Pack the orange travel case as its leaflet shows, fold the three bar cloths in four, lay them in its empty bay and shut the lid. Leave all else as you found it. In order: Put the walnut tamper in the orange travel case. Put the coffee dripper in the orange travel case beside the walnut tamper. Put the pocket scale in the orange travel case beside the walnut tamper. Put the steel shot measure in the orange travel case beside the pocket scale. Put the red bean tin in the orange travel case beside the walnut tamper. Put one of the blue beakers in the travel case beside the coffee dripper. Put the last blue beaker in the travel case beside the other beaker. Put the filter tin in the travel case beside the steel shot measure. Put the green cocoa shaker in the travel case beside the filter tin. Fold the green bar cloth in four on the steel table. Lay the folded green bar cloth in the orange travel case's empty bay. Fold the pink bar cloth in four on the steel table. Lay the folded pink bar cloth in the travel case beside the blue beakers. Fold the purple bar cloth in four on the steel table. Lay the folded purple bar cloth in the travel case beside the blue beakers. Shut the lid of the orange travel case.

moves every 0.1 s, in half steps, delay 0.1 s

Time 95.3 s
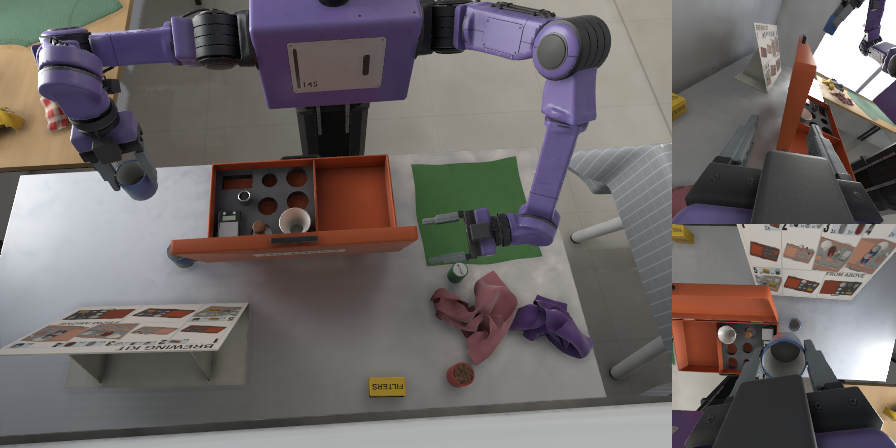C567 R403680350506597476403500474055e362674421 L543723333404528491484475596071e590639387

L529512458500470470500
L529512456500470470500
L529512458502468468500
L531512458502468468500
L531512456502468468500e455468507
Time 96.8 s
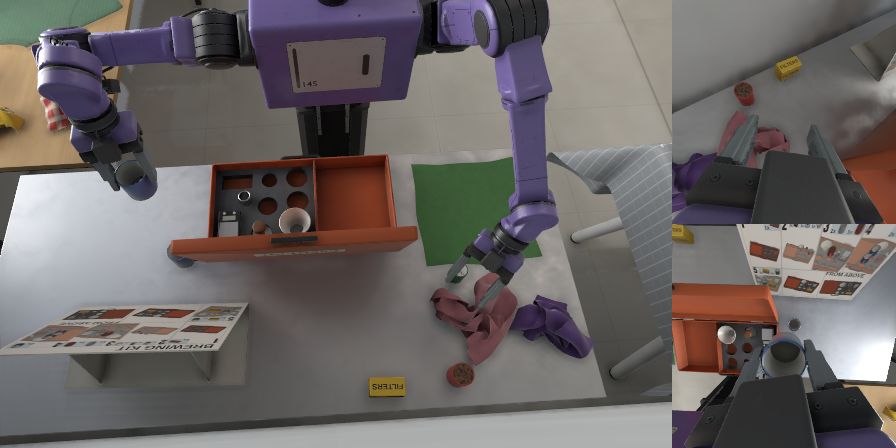C567 R403680350506597476403500474055e362673421 L561731307459576449420497560071e557628385

L502524450517460491500
L500524452517460491500e440536477
L500524450517460491500e449538480
L500524450517460491500e456542479
L502524452517460491500e456548479
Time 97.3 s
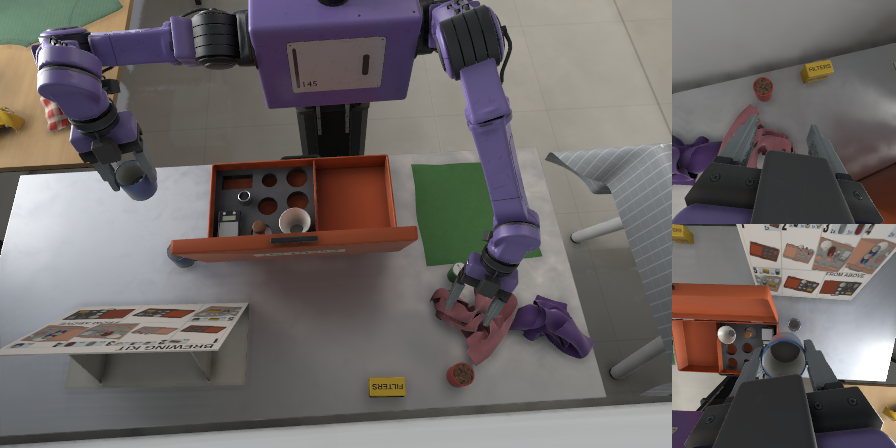C567 R403680350506597476403500474055e362673421 L562735296478584450407497535071e545636381

L502524452517462491500e458554477
L502528454517464493500e466558475
L502532454512470495500e478562472
L501536456510474495500e492560473
L501538462506482496500e506552474
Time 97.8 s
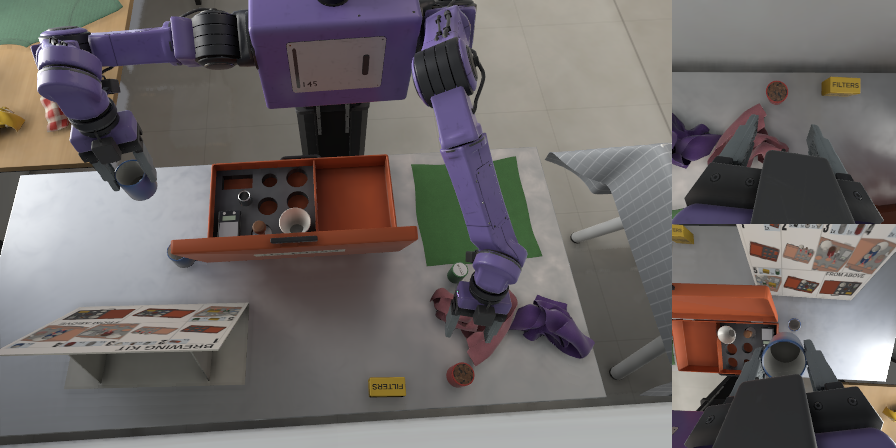C567 R403680350506597476403500474055e362673421 L562741286494590457401498511071e539648375

L502534468504488498500e514542479
L502524480e513526487
L501512490500496500500e509514493
Le502504498
L500500500
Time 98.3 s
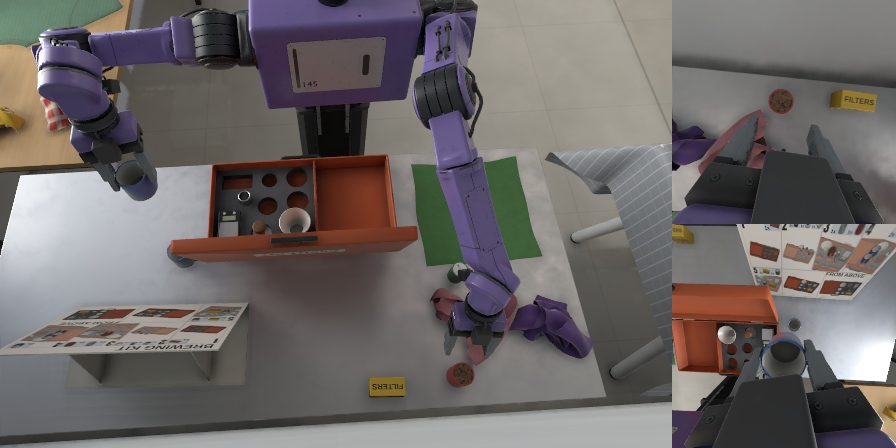C567 R403680350506597476403500474055e362674421 L562746281498591459400499504071e541654372

hold
hold
L500506496
L501512492
hold
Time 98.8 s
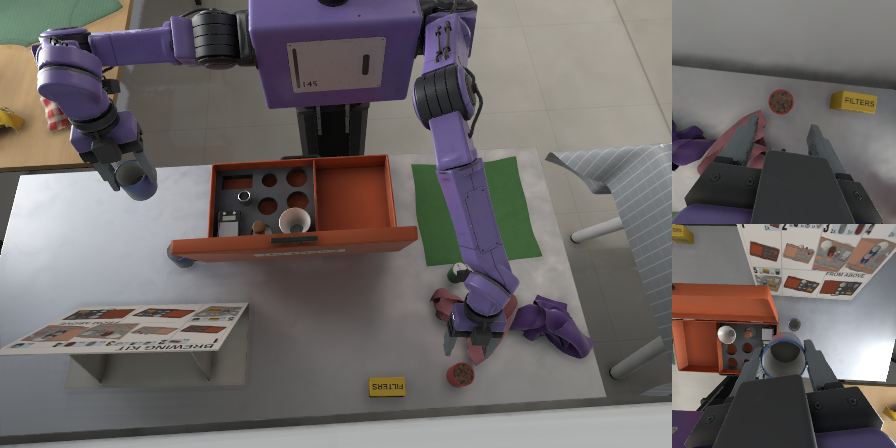C567 R403680350506597476403500474055e362673421 L562747281498591459400499504071e541654372

hold
L502502498
hold
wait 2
L500506498
L500512494500500500497
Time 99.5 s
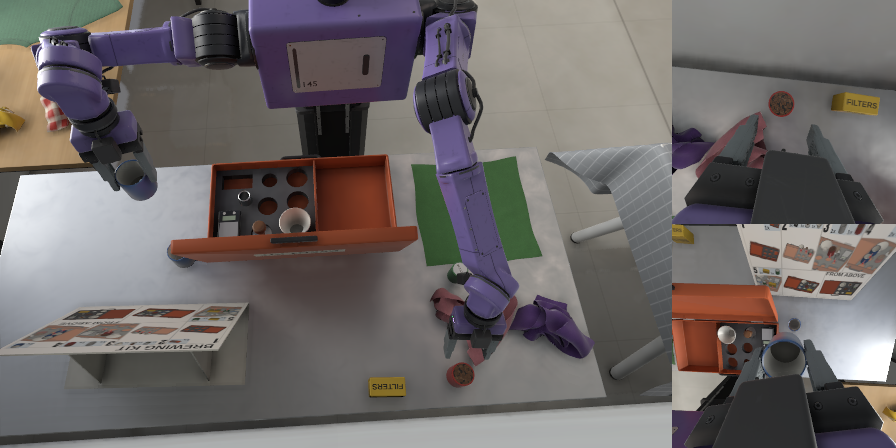C567 R403680350506597476403500474055e362673421 L562748280498591459400499504071e541656371

L501522488
L503530484
L502540480
L502546476
L502550474
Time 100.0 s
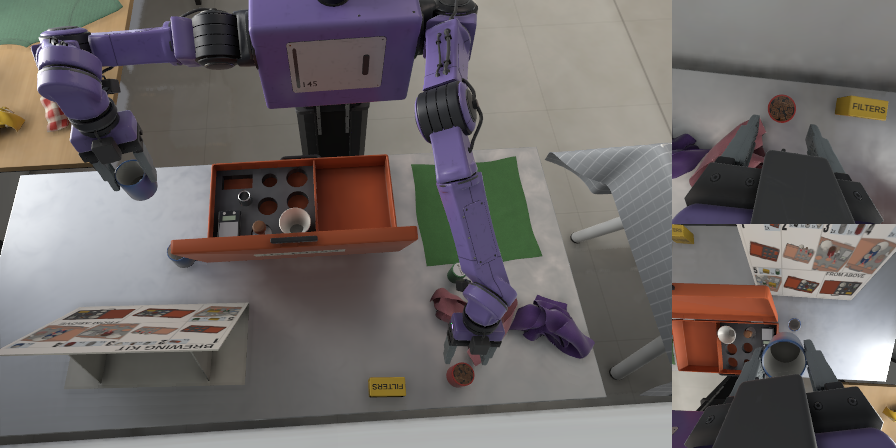C567 R403680350506597476403500474055e362673421 L563755277498591459400499504068e543663369

L504550474
L504546476
L502542478
L502538480
L501534484
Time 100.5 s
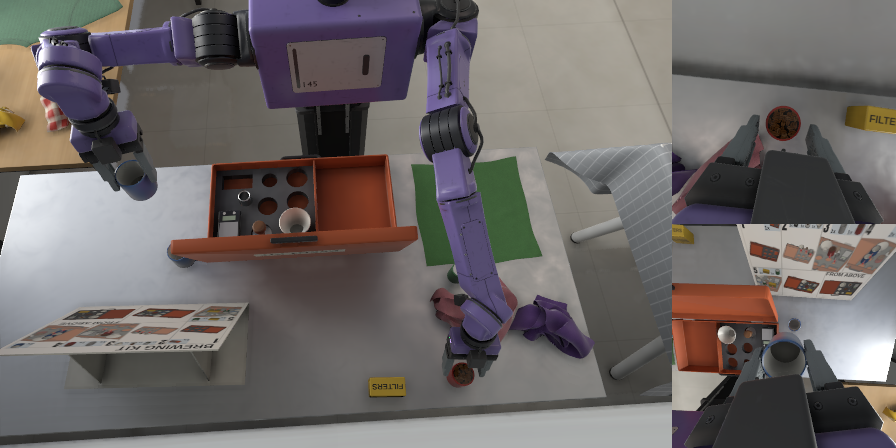C567 R403680350506597476403500474055e362673421 L563764272498591459400499504068e547676367

L501530488
L501524490
L501518492
L500514494
hold
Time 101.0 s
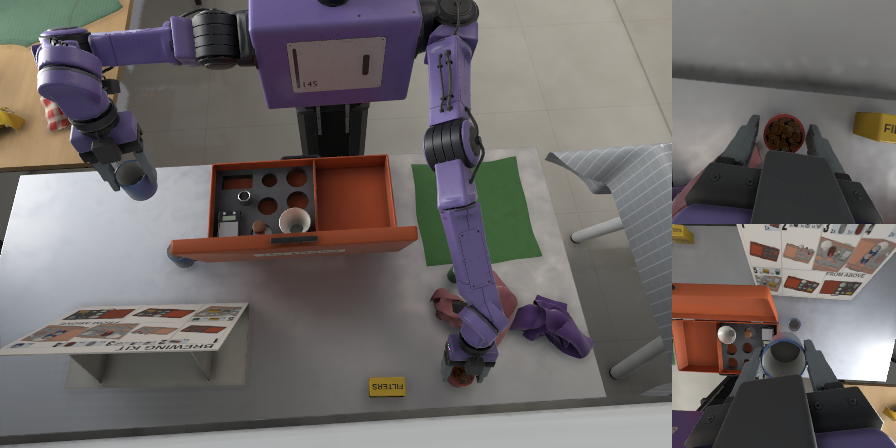C567 R403680350506597476403500474055e362673421 L563769270498591459400499504068e550684367

hold
hold
hold
L500500500500500500495
hold
L500500500500500500495
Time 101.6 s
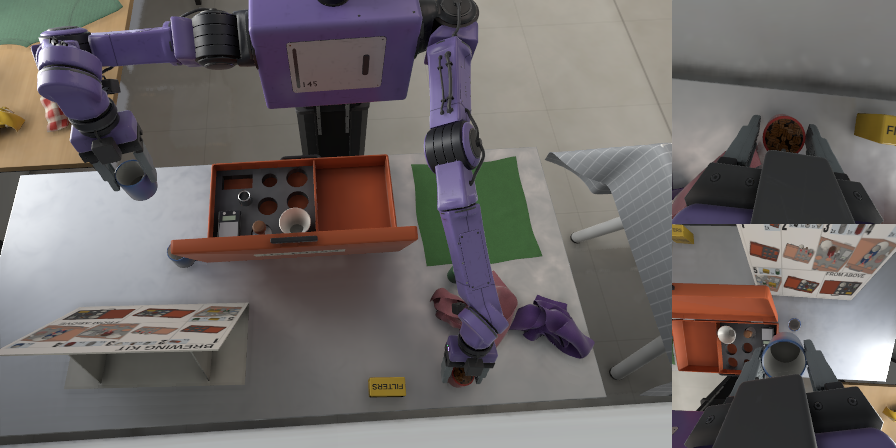C567 R403680350506597476403500474055e362673421 L563769269498591459400499504063e550685367

hold
L500500500500500500495
hold
L500500500500500500495
hold
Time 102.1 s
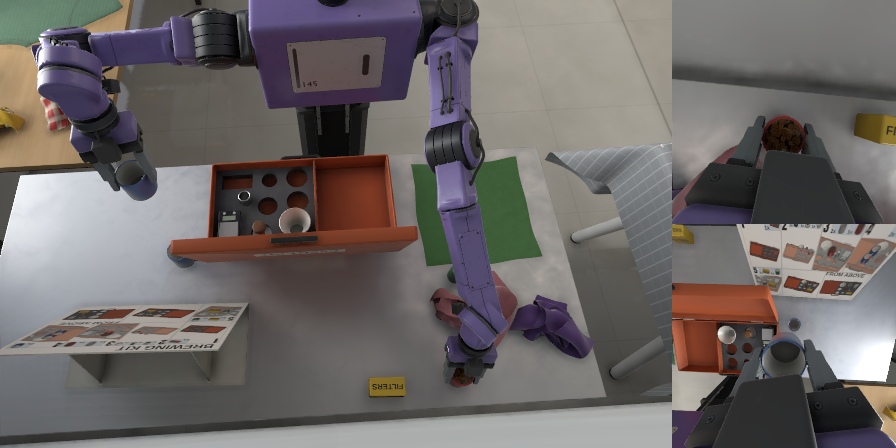C567 R403680350506597476403500474055e362673421 L563769269498591459400499504050e551685367

L502500502500500500495
hold
hold
L500500500
hold
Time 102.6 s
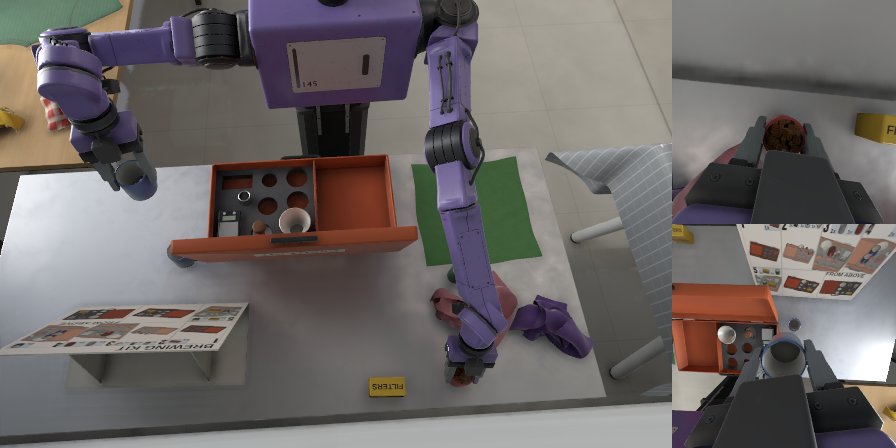C567 R403680350506597476403500474055e362673421 L563769269498591459400499504050e550684367

hold
hold
L500488502
L500476506
L499456510e482440499
L499444518e478426502
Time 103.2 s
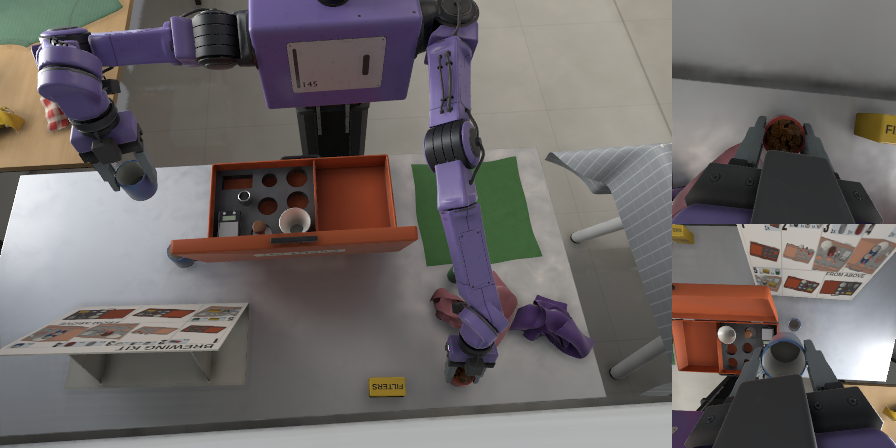C567 R403680350506597476403500474055e362673421 L563768270498591459400499504050e549680367

L498430528500504498500e477406506
L499428540500510500500e479398512
L498430550500516500500e483394519
L499438560502522500500e496396524
L501450570502530500500
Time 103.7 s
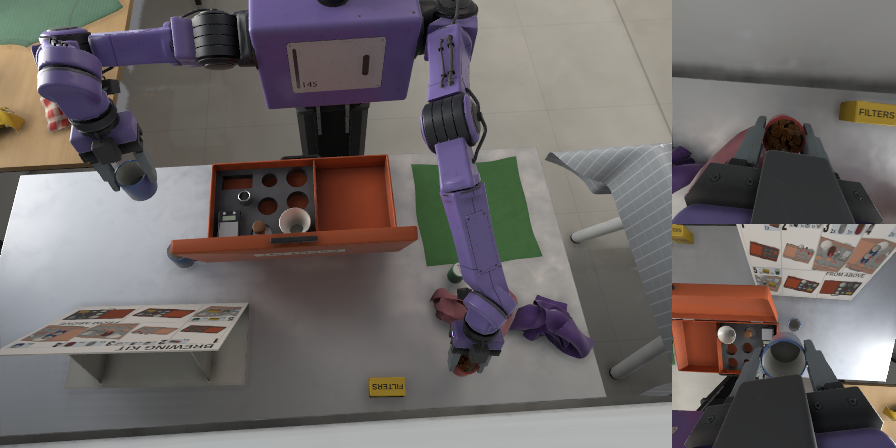C567 R403680350506597476403500474055e362673421 L563754276496591458400500509050e545660369

L502462578502538500500
L502470584500542500500
L501474588500544500500
L501474590500544500500
L501476590500546500500e563430537
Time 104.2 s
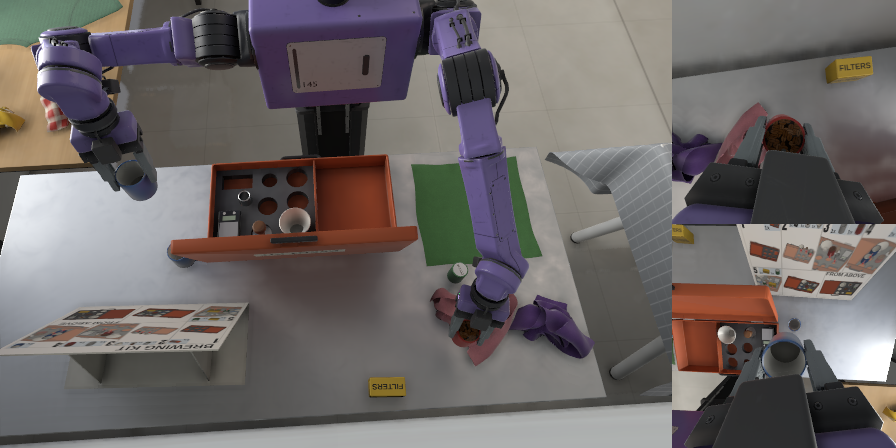C567 R403680350506597476403500474055e362673421 L563747293486591461406500535050e552642376

L501478592500546500500e567438539
L499482592502546502500e569444541
L499488596502544502500
L497492598500544502500
L494498600500544500500e539464537
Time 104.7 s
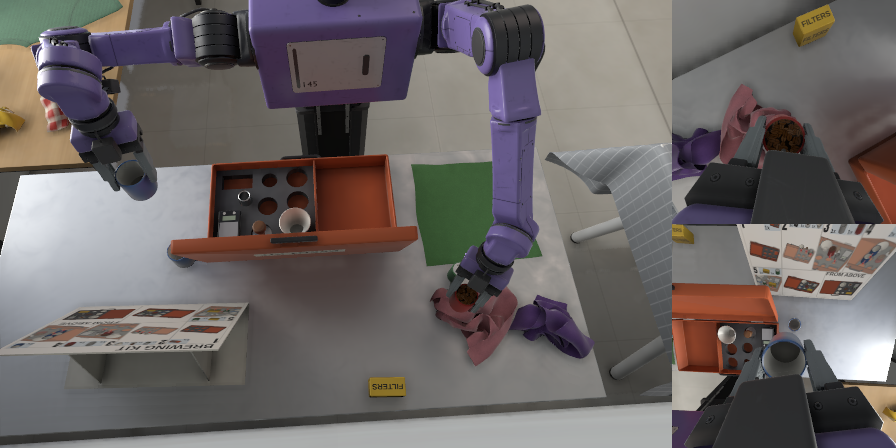C567 R403680350506597476403500474055e362673421 L563743312475591468421500562050e565630385

L494502602500544500500e533470535
L494504604500546500500e522474532
L494506604500544500500
L494506604500544500500
L494506604500544500500e514478527
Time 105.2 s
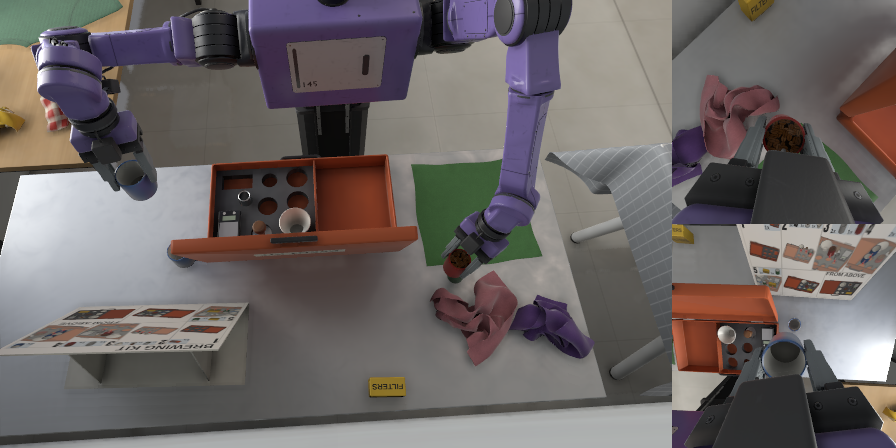C567 R403680350506597476403500474055e362673421 L561744332466591476444501583050e571624392

L488506601502542500500e504480524
L481506597502540500500e489482517
L465508590502536500500e489484517
L454508581500532500500
L438510574500526500500
